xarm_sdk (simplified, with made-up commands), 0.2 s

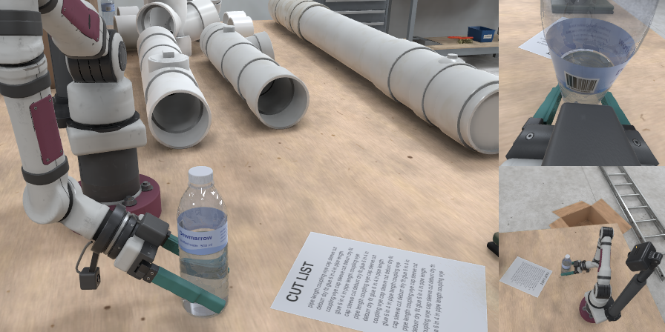R 91 -313 834, 77 -35 -53, -41 -91 0, 62. Camera -91 -872 1278, 34 84 -41, 93 -38 0
arm.set_servo_cartesian([91.3, -313.4, 833.7, -180.0, -58.0, -24.2])
arm.set_gripper_position(663)

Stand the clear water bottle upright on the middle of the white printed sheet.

arm.set_servo_cartesian([91.4, -313.2, 833.8, -180.1, -57.9, -24.1])
arm.set_gripper_position(645)
